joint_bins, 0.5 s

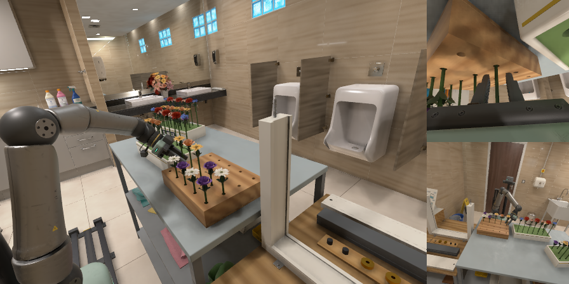R joints -45 9 -6 104 -51 67 101, 506 177 219, 56 -49 -67, 65 76 0, 28. Torso joints 255. Base. Camera 195 -524 566, 52 78 -35, 81 -58 -10

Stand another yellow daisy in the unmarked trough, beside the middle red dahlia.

128 128 128 128 128 128 128 0 128 128 128 128
